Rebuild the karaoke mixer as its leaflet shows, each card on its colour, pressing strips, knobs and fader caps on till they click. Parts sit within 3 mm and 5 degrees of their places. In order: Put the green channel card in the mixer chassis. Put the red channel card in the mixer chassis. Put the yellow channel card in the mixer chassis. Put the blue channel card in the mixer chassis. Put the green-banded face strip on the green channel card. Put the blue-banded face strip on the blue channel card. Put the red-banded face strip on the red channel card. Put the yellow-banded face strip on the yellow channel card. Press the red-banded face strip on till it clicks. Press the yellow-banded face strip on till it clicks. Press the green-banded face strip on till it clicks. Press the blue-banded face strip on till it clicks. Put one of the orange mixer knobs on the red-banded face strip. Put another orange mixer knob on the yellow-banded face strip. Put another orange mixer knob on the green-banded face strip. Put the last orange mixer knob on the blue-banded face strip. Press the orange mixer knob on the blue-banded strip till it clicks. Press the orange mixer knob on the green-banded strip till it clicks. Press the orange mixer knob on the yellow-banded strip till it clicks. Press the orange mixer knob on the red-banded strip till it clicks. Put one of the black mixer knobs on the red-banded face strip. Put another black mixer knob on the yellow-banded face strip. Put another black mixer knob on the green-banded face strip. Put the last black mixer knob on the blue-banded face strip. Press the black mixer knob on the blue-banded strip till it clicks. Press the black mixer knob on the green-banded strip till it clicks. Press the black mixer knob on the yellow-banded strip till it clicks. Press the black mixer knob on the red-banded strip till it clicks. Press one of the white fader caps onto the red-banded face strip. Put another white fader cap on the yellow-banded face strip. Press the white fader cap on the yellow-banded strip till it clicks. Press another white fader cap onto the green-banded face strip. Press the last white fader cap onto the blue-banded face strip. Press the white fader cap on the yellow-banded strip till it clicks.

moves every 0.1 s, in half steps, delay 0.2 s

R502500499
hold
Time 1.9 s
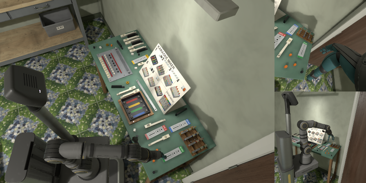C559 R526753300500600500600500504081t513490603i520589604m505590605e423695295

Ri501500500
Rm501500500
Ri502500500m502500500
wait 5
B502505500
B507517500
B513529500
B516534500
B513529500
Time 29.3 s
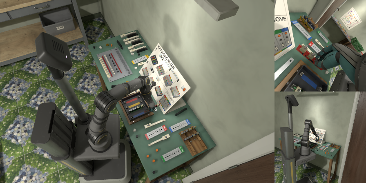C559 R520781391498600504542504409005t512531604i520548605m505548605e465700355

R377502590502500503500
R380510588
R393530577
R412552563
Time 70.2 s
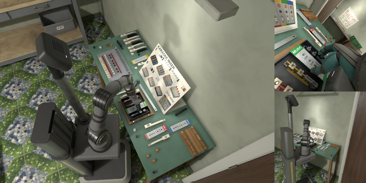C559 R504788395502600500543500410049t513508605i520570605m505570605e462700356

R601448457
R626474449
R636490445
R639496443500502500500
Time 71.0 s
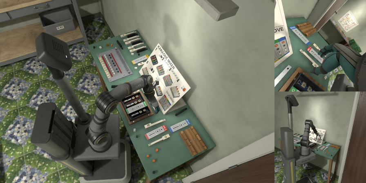C559 R541776380500600500542500409049t513508605i520570605m505570605e470701354

R639500443
R639500443
R637510444e587562502
R631524448500500500500
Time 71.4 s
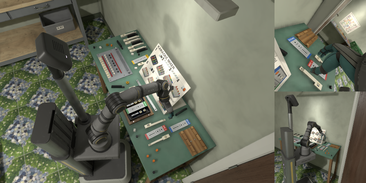C559 R559776372500600500542500409049t513508605i520570605m505570605e481708356

R605546457
R567570472
R534586486501500497500
R513594494
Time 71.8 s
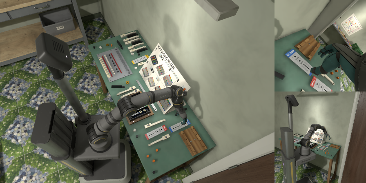C559 R578784364499600500542501409049t513508605i520570605m505570605e494719356

R503590498
R500580500
R500558500
R499534498
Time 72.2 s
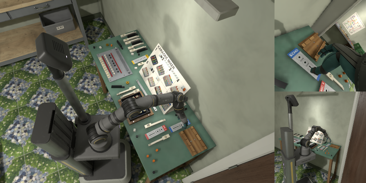C559 R578796364500600500541500409049t513508605i520570605m505570605e497723357

hold
hold
hold
hold
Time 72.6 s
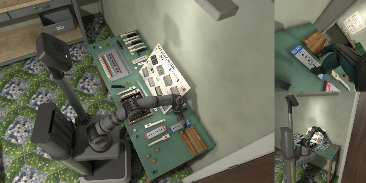C559 R578800364500600500541500409049t513508605i520570605m505570605e498725358

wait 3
R500500500
hold
hold
R499516498
R500530500
R500542500500502500500
R500542500
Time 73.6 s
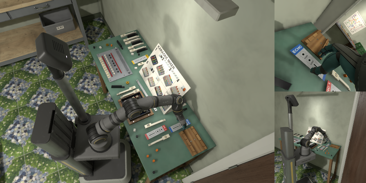C559 R578802364500600500542500409049t513508605i520570605m505570605e498725358

R500532500
R500518500500500500500
hold
R501512497
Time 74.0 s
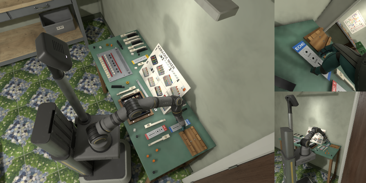C559 R578807365501600499541499409049t513508605i520570605m505570605e499728359

hold
hold
R501496497
R501484497
R501472497
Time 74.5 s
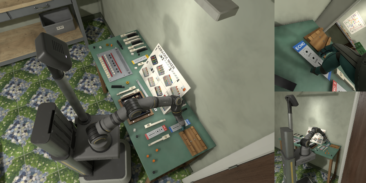C559 R578807365501600499541499409049t513508605i520570605m505570605e499728360

R501464497
R499470498
hold
hold
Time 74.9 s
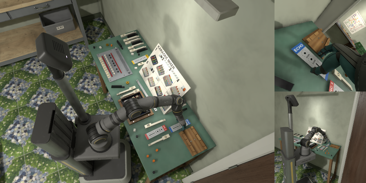C559 R578803364500600500541500409049t513508605i520570605m505570605e498726359

hold
hold
R499478498
R495462496
R482468490
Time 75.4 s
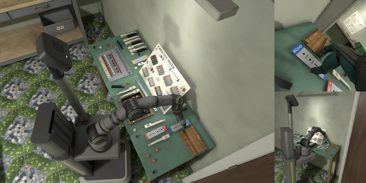C559 R578801364500600500541500409049t513508605i520570605m505570605e498725358

R470490483
R472514485
R481528488
R491526494
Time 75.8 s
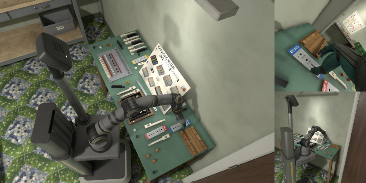C559 R575798363500600500541500409049t513508605i520570605m505570605e495721357

hold
hold
hold
hold
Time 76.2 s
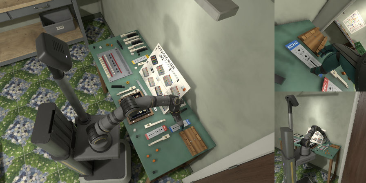C559 R574802362500600500541500409049t513508605i520570605m505570605e495721358

R501514497
R501526497
R501536497
R499536498
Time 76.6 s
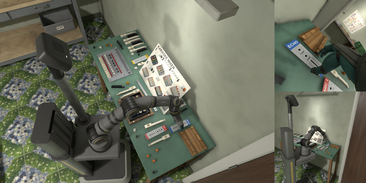C559 R574804362500600500541500409049t513508605i520570605m505570605e496722358

R499526498e511512498
hold
hold
hold
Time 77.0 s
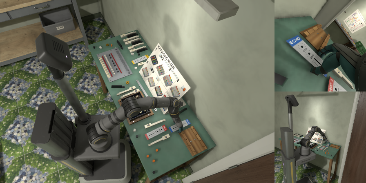C559 R574808362500600500541500409049t513508605i520569605m505570605e497724358

hold
Rt500503500i500497500m500497500
Rt500505500i500495500m500495500
Rm500495500
Rt500505500i500495500m500495500
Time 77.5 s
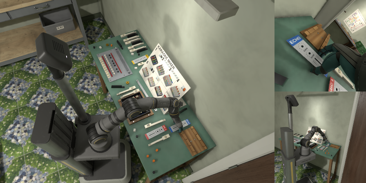C559 R574808362500600500541500409045t513510605i520567605m505568605e497724358

Rt500504500i500495500m500495500
Rt500499500i500498500m500495500
Rt500503499m500499499
Rt500509499i500497499m500498499
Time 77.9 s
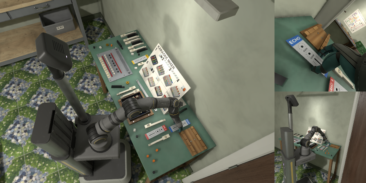C559 R574808362500600500541500409039t513512605i520563606m505563606e497724358

Rt501515498i499495499m500497499
Rm500495499
R500494500t501513498i499493499m500493499
R500470500m500493498
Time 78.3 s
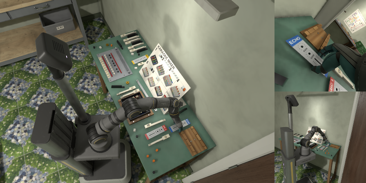C559 R574808362500600500541500409037t513514605i520563605m505564605e497724358

R500440500
R499402498
R491382501
R456392509
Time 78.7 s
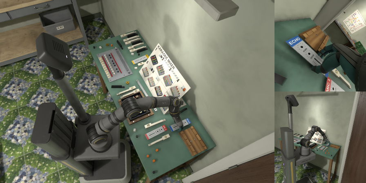C559 R574799362500600500541500409036t513514605i520563605m505563605e495721357

R417420522
R381454533
R363478537
R354492538
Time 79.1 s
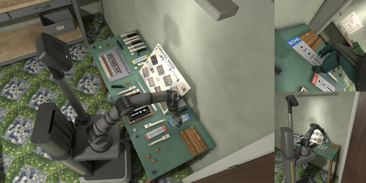C559 R561786366501600500541500409036t513514605i520563605m505563605e485710355

R352498539
R352500539
R352500539499500503500
R352500539
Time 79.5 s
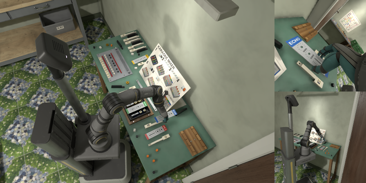C559 R541786372501600500541500409036t513514605i520563605m505563605e472702353

R352500539
R355502537
R363504534
R391512526
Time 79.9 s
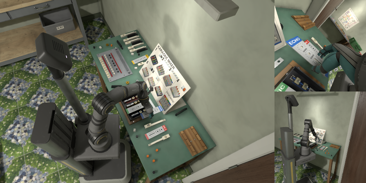C559 R516786380500600500541500409036t513514605i520563605m505563605e462698350

R426520518
R459518510
R482512505501498502500
hold
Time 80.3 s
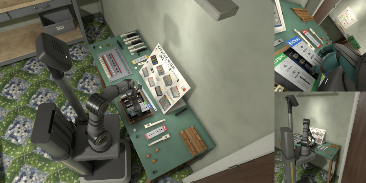C559 R504788383500600500541500409036t513514605i520563605m505563605e458697350

hold
R501500497500500500500
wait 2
R501514497501500497500
R501528497503500493500
